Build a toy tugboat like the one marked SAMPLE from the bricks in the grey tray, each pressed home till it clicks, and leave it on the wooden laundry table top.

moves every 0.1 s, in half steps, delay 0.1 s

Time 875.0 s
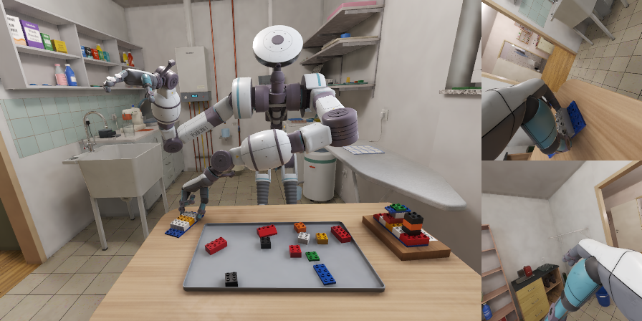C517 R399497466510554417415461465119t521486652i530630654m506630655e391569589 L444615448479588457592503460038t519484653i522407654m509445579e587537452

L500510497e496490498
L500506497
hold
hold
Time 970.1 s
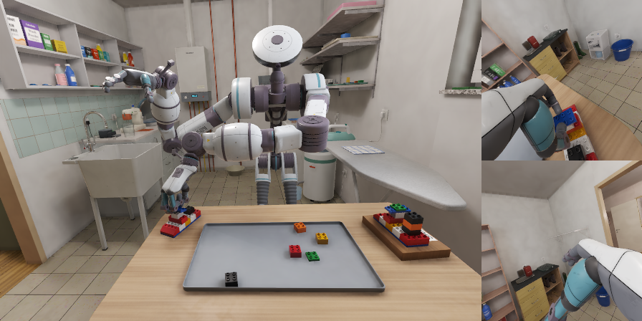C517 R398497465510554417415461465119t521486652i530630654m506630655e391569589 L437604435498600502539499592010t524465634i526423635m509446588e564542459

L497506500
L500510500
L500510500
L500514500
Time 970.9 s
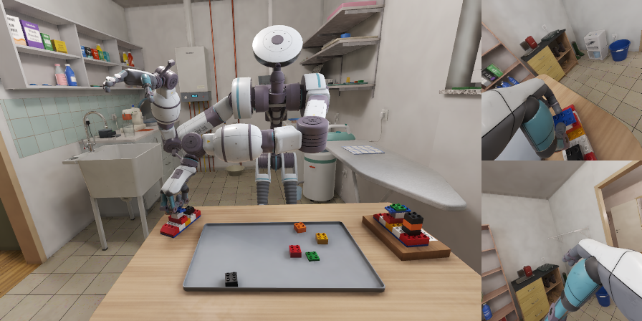C517 R398497466510554416415461465119t521486652i530630654m506630655e391569589 L436605435498600503540498592009t523464632i526423635m509446588e563543459

L500530497
L500530497
hold
hold
L500526497e503502500
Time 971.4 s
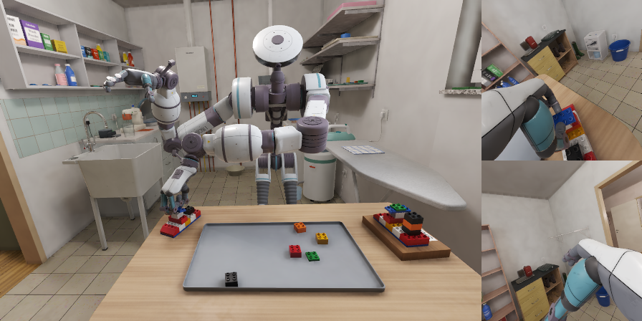C517 R398497466510554416415461465119t521486652i530630654m506630655e391569589 L436605435498600503540498592009t523464632i527423634m509446588e563544460

L500520497
L500516497
L500514497
hold
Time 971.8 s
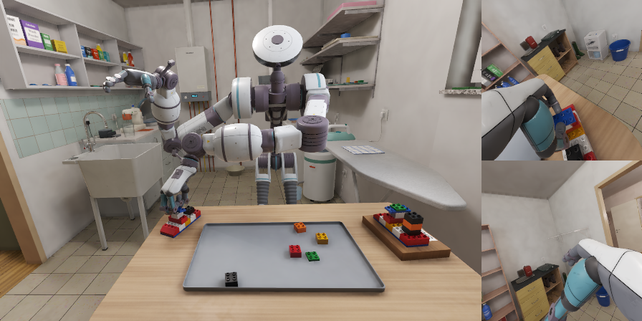C517 R398497466510554417415461465119t521486652i530630654m506630655e391569589 L436605435498600503540498592009t523464632i527423634m509446588e563542459

hold
L500512500
L500508500
L500506500
L500504500
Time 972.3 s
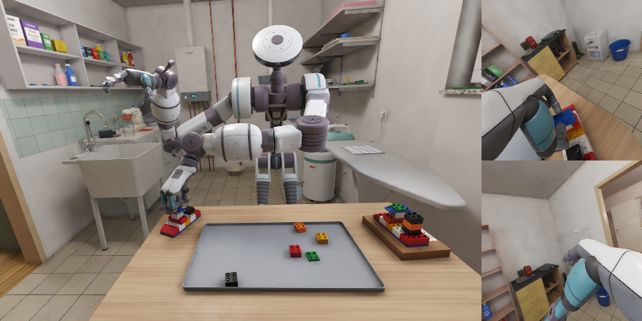C517 R398497466510554417415461465119t521486652i530630654m506630655e391569589 L436605435498600503540498592009t523464633i527423634m509446588e563542459

hold
hold
L500500500i501504500
L500496500
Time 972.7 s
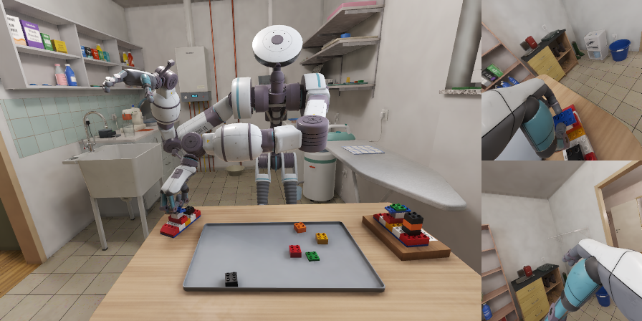C517 R398497465510554417415461465119t521486652i530630654m506630655e391569589 L436605435498600503540498592009t523464633i527424634m509446588e564542459

L499496498500496500500
L497498500500494500500
L498504501
L500510500500498500500
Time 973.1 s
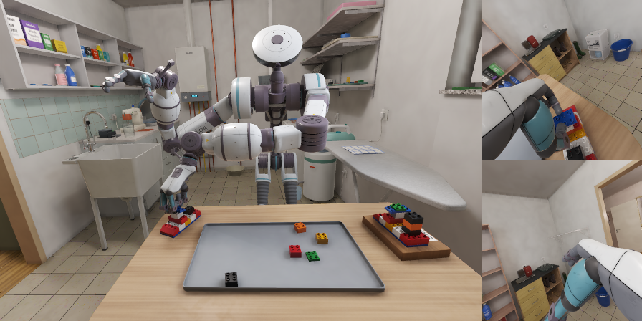C517 R398497465510554417415461465119t521486652i530630654m506630655e391569589 L436604435498600503538498592009t523464634i527424635m509446588e563542459

L500512500
L500514500
L500518500
L502522499
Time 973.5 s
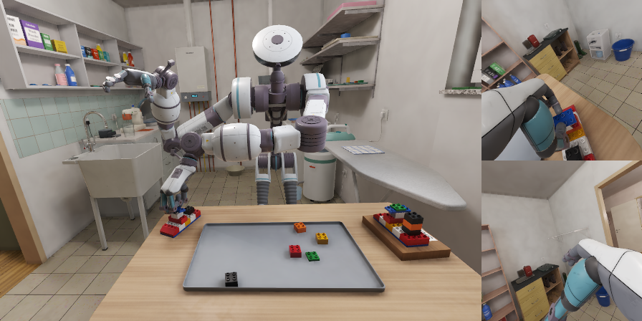C517 R398497466510554417415461465119t521486652i530630654m506630655e391569589 L436604435498600503537498593009t523464633i527424635m509446588e563543460

L500526497
L500530497
L500530497
L502530496
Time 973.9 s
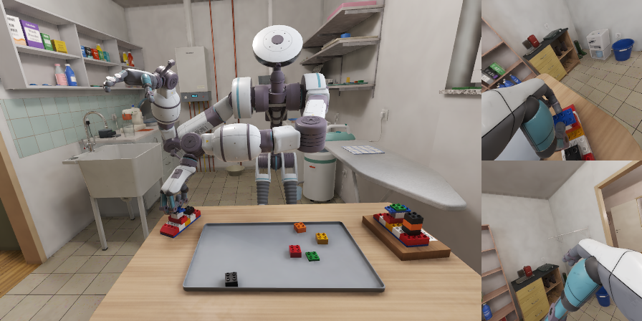C517 R398497466510554416415461465119t521486652i530630654m506630655e391569589 L436605436498600503537498593009t523463631i527422635m509446588e562543460

L501530494t502497501i500507498
hold
L501526494
L501520494t502496501i501509498m500500499
L502516496
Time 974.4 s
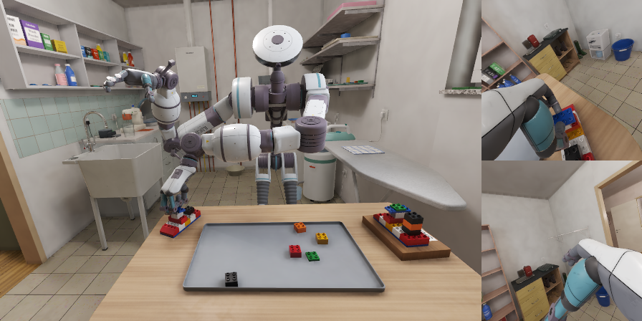C517 R398497466510554416415461465119t521486652i530630654m506630655e391569589 L436605436498600503538498593009t522463631i526422635m509446588e562543460

L502514496t502494500i501509497
hold
Lt503493498i502510496m500500499
hold
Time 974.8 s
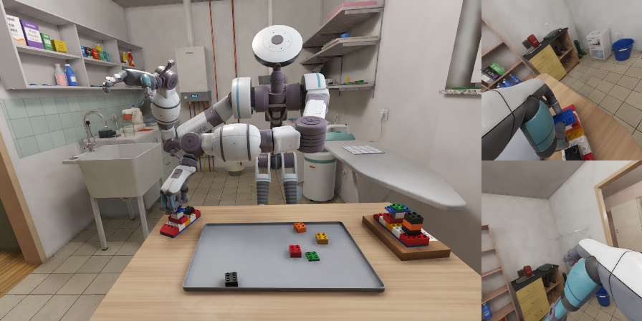C517 R398497466510554417415461465119t521486652i530630654m506630655e391569589 L436605435498600503537498593009t522463632i526423635m509446587e562543460

Lt503491498i502510496m500500498
L500514497
L500512497t502490498i501511496e502498499
L500510500
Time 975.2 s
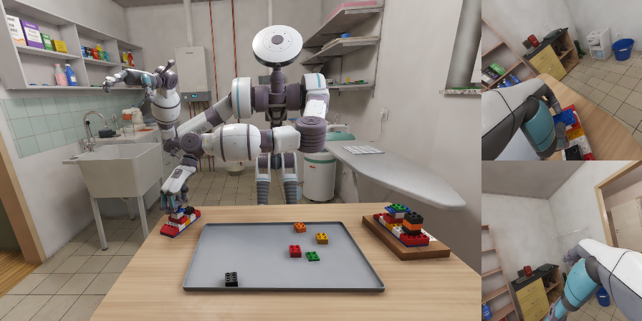C517 R398497466510554416415461465119t521486652i530630654m506630655e391569589 L436605435498600503537498593008t523463632i527423635m509446585e562543460

L500506500t503489497i502512496m500499499
L500506500
hold
L500506500
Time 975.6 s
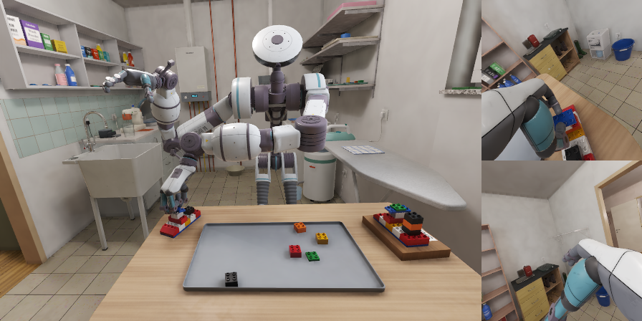C517 R398498465510554417415461465119t521486652i530630654m506630655e391569589 L436604435498600503537498593009t522463633i527424635m509445584e562542460

hold
hold
L500500500
L500496500
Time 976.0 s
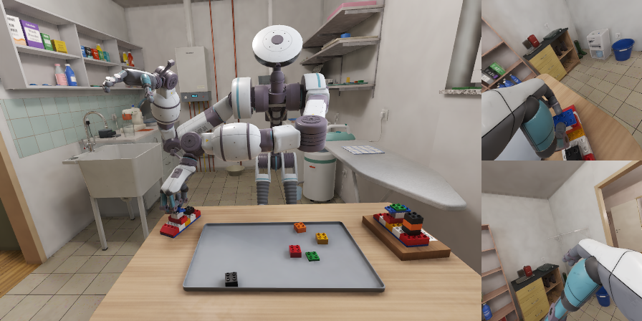C517 R398497466510554417415461465119t521486652i530630654m506630655e391569589 L436604435498600503537498593009t523464633i527425635m509445584e563542460

L499496498502496503500t502488494i501509496m500500499
L499498496502494506500t502491495i501506498
L500506497t501493496i500503499m500501501
L500510500t501496497i500501500m500501502
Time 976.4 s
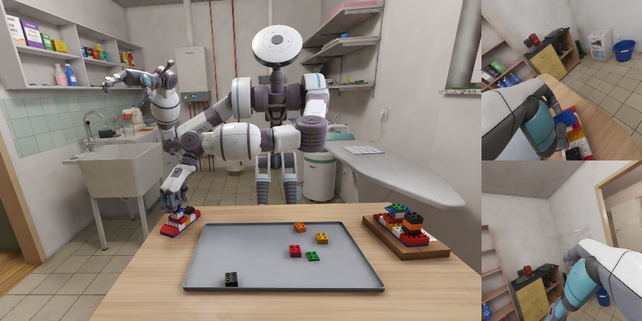C517 R398498465510554417415461465119t521486652i530630654m506630655e391569589 L436603435496600504536498593009t523464634i527425635m509445583e563543459

L500512500t501496498m500501503
L500514500
L502518499i501505499m500500503
L502522499
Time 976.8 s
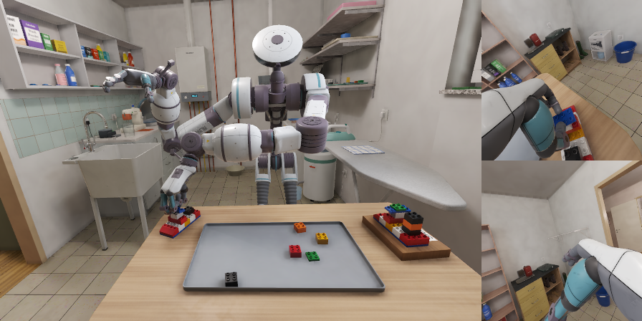C517 R398497466510554417415461465119t521486652i530630654m506630655e391569589 L436604435495600504535498594009t523463632i526422636m509446586e563544460

L500524497
L500528497i501508497
L500528497
L502528496t502496501m500500499
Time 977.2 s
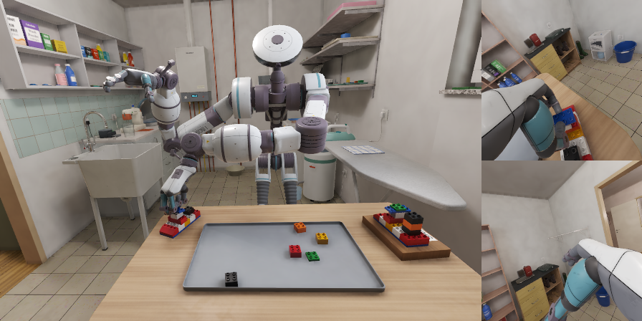C517 R398497466510554416415461465119t521486652i530630654m506630655e391569589 L436605435495600503535498594008t523462631i526421636m509446588e563544460

L502528496t502495501i501509497m500500498
hold
L502524496t502494500i501511496
L502520496
L502516496
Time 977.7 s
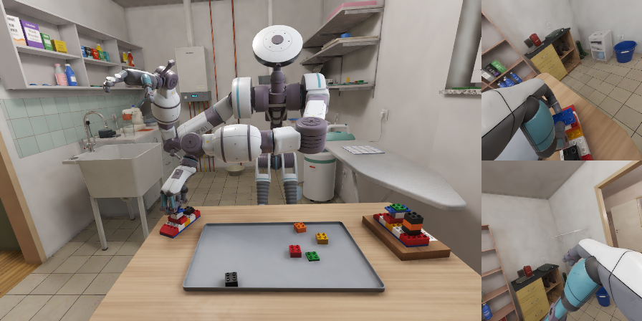C517 R398497466510554417415461465119t521486652i530630654m506630655e391569589 L436605435495600504535498594008t522462630i526422636m509446586e563544460

L502512496501500502500t503492499i502512495m500499499e506500498
L502512496
hold
Lt502490498i502512496m500500498
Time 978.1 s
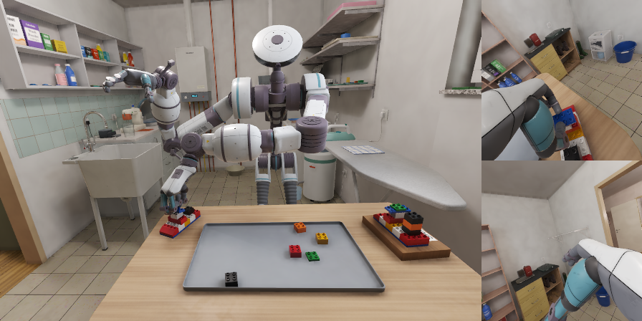C517 R398497466510554417415461465119t521486652i530630654m506630655e391569589 L436605435495600504535498594009t523463631i526423635m509445585e563543460

hold
hold
L502512499
L502510499
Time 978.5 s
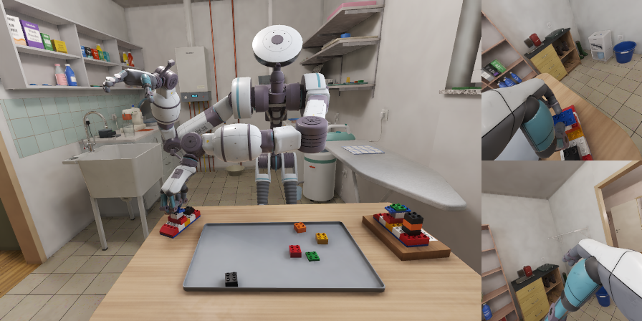C517 R398497466510554416415461465119t521486652i530630654m506630655e391569589 L436605435495600504535498594008t522463632i526423635m509445584e563543460

L502506499
L500504500
hold
Lt503492497i501508497
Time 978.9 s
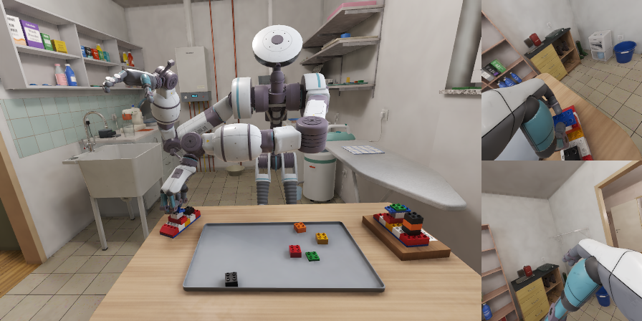C517 R398497465510554417415461465119t521486652i530630654m506630655e391569589 L436604435495600504535498594008t522463633i526424635m509445584e563543460

Lt503495498i501505499m500500501
Lt502497498i500503499m500500502
L500506500m500500503
hold
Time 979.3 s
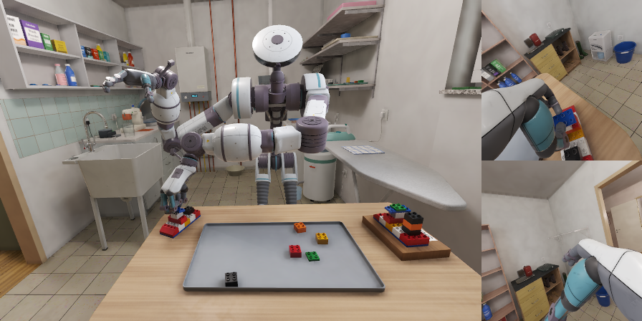C517 R398497465510554417415461465119t521486652i530630654m506630655e391569589 L436604435495600504535498594009t523463633i526423636m509445585e563543460

L500502500t502497499m500500502
L500498500
L500494500
L502492499
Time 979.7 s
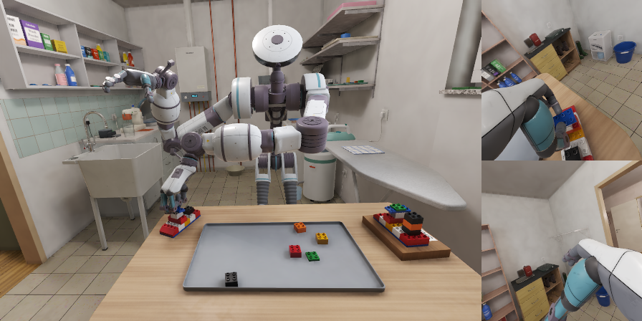C517 R398498465510554417415461465119t521486652i530630654m506630655e391569589 L436604435495600504535498594009t524464633i526423636m509445587e563543460

L503494498498494497500
L505498496497490492500
hold
L500502500
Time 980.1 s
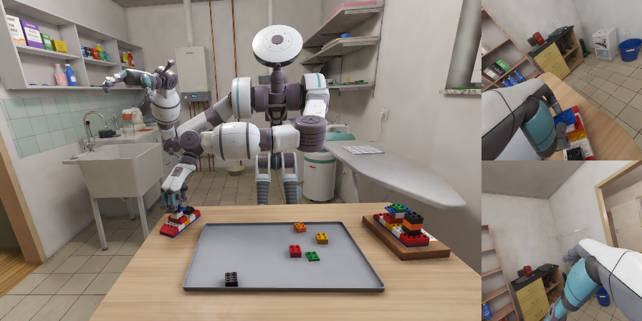C517 R398497465510554417415461465119t521486652i530630654m506630655e391569589 L436603434498600503531498595009t524464633i526423636m509445587e562542460

L500506500
L500508500
L500508500
L500506500
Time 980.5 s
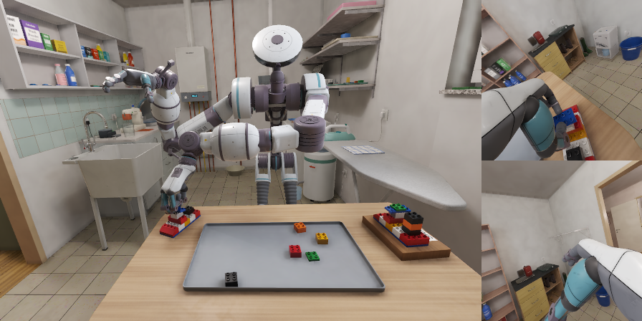C517 R398497465510554417415461465119t521486652i530630654m506630655e391569589 L436604434498600503531498595009t524464633i526423636m509445587e561542460

L500506500
hold
hold
hold
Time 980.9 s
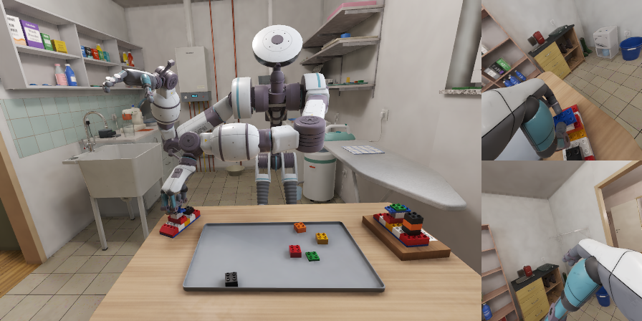C517 R398497466510554417415461465119t521486652i530630654m506630655e391569589 L436604434498600503531498595009t524463632i526423636m509445587e561543460

hold
L500504500t500498499i500502499
L500502500t501500500i500501500
Lt500501500i500499500
hold
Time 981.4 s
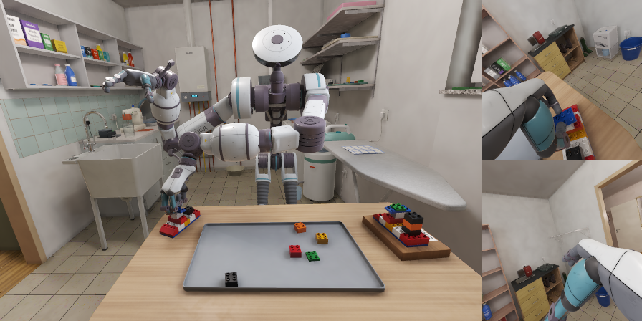C517 R398498465510554417415461465119t521486652i530630654m506630655e391569589 L436604434498600503531498595010t524464632i526422636m509445587e561543460

Lt500502500i500499500
Lt500502500
Lt500506500i499495499
Lt500509500i499491499m500500503
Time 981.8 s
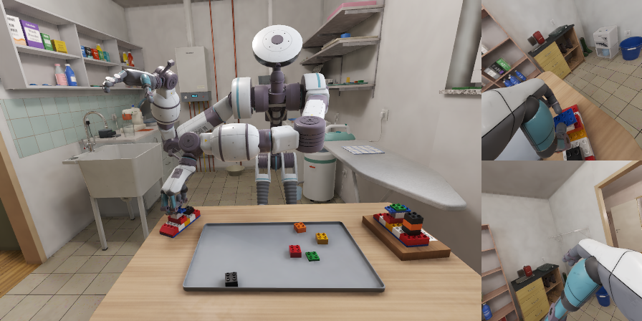C517 R398498465510554417415461465119t521486652i530630654m506630655e391569589 L436604434498600503531498595013t524466632i526421636m509445587e561543460

Lt500512502i499490499m500500504
L500498500t500510501i499494500m500500504
L500494500
L500488500
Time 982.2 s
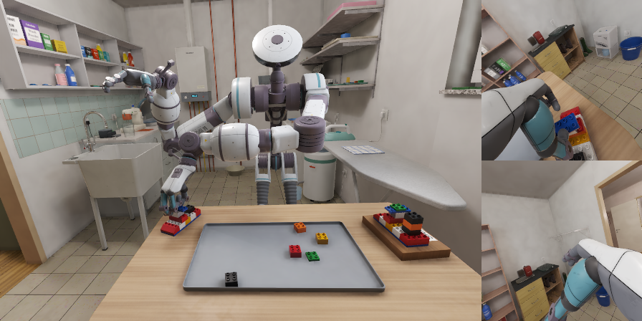C517 R398498465510554417415461465119t521486652i530630654m506630655e391569589 L436604434498600503531498595030t524479633i525411635m509445592e561543460

L500482500m500500501e499484496
L500480500t501499500
Lt501498500
L500496500t500497500
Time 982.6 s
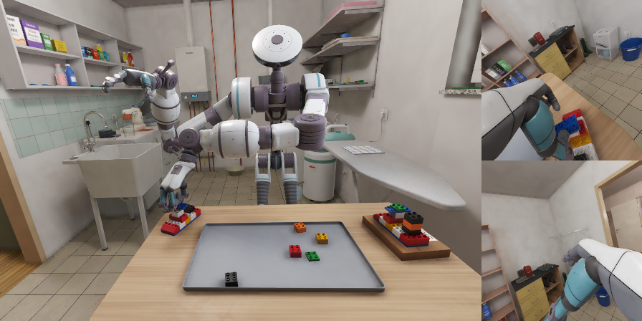C517 R398498465510554417415461465119t521486652i530630654m506630655e391569589 L436600434498600502531498595031t524479633i525410635m509445593e561540460

hold
Lt500498501
hold
Lt500498500
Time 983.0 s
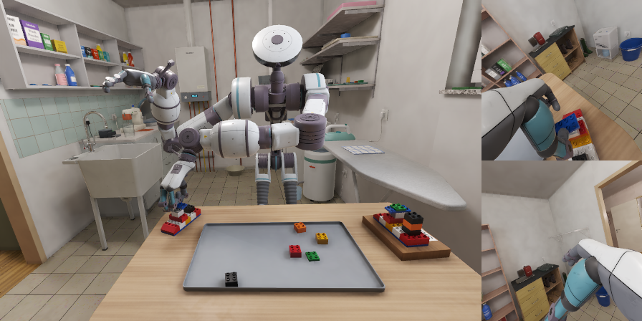C517 R398498465510554417415461465119t521486652i530630654m506630655e391569589 L436600434498600503531498595028t524476634i525410635m509445593e561540459

hold
hold
hold
L497502500496504498500
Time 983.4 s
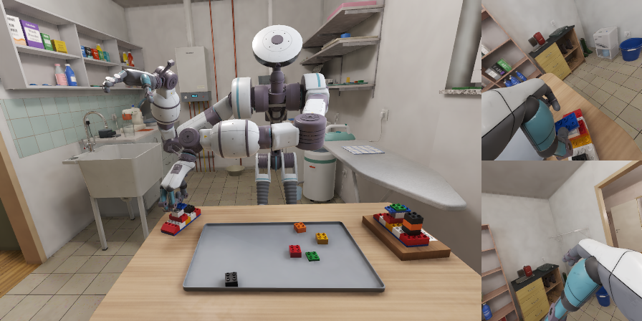C517 R398498465510554417415461465119t521486652i530630654m506630655e391569589 L436600434498600503531498595026t524475633i525410635m509445593e561540459

L494504499493508497500
L493508500492510496500
L494510499492510496500
L496512501493508497500
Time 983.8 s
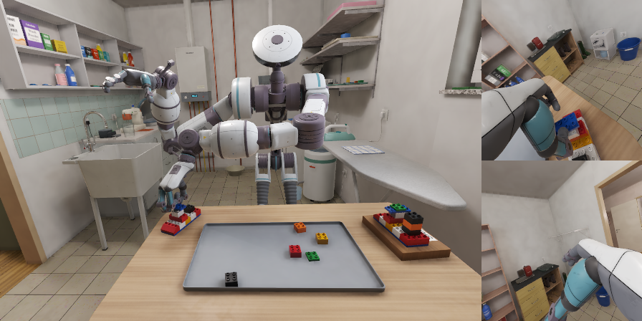C517 R398498465510554417415461465119t521486652i530630654m506630655e391569589 L435601434500600498536502593026t524475633i525410635m509445593e561540460

L500512500
Lt499501499
L502504499
hold
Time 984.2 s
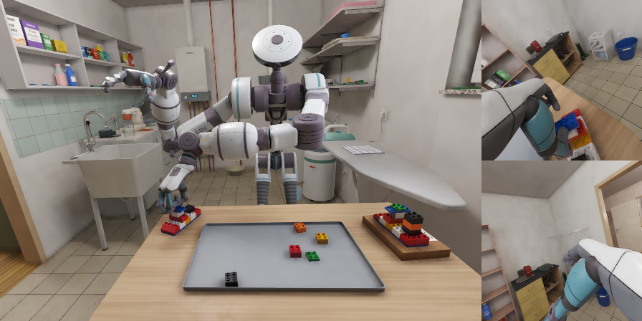C517 R398498465510554417415461465119t521486652i530630654m506630655e391569589 L435603434501600496539504592027t524475633i525410635m509445593e560540460

hold
hold
L500496500
Lt500500501
L500496503
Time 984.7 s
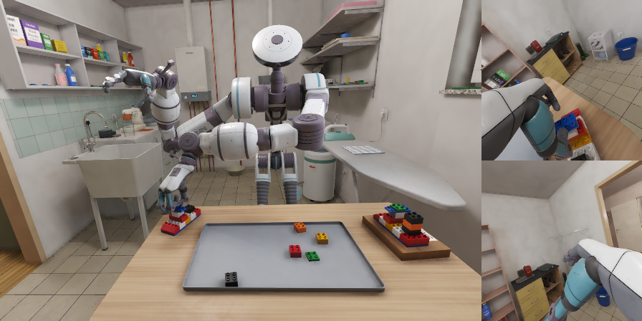C517 R398498465510554417415461465119t521486652i530630654m506630655e391569589 L435603434501600496539504592027t524475633i525410635m509445593e560540460

L499500506t501500501
hold
L500504503
L500506500
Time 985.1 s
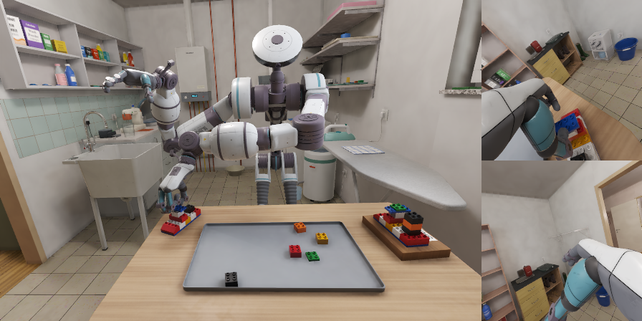C517 R398498465510554417415461465119t521486652i530630654m506630655e391569589 L435603435501600496538504592027t524475634i525410635m509445593e560540460

L500506500
L500506500
L500506500t500501500
hold
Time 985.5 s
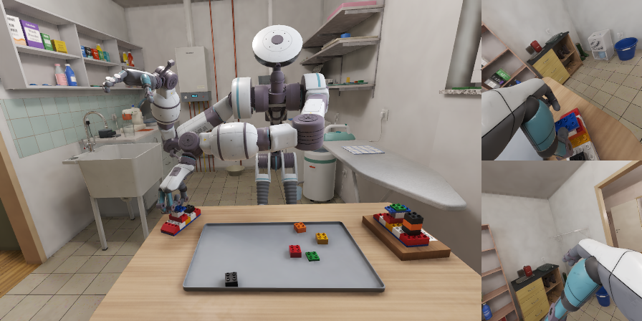C517 R398497465510554417415461465119t521486652i530630654m506630655e391569589 L435604435501600496539503592027t524475633i525410635m509445593e560541460

L500506497
hold
hold
hold
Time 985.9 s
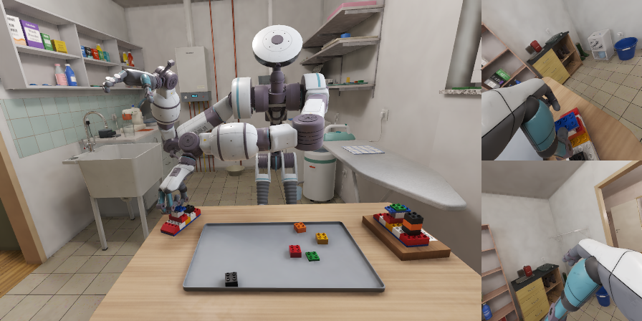C517 R398498466510554417415461465119t521486652i530630654m506630655e391569589 L435604435501600496539503592027t524475632i525410635m509445593e560541460

L500500500
L500496500t500501502
L500496497
L502498496
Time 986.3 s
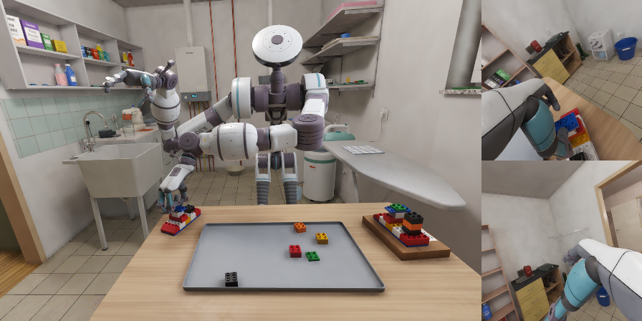C517 R398498465510554417415461465119t521486652i530630654m506630655e391569589 L435604435501600496539503592027t524475633i525410635m509445593e560541460

hold
L500504497
L499506498
L500508500
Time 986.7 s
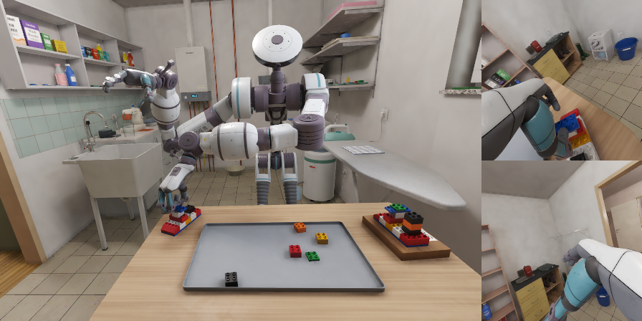C517 R398498465510554417415461465119t521486652i530630654m506630655e391569589 L435603434501600496539504592027t524476634i525410635m509445593e561541460

L500510500t501500500
hold
hold
hold
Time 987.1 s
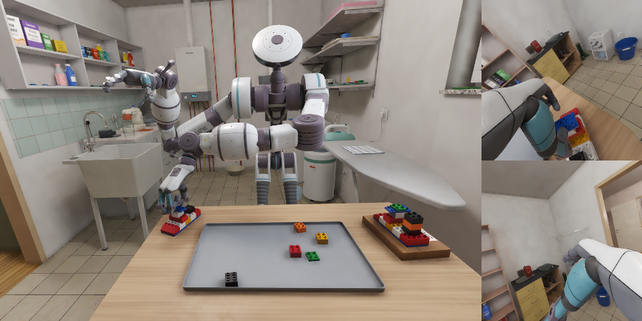C517 R398497466510554417415461465119t521486652i530630654m506630655e391569589 L435604435501600496539503592026t524475633i525410635m509445593e560541460

hold
L499510498e499498498
L499512498t501502502
L502512499504500505500
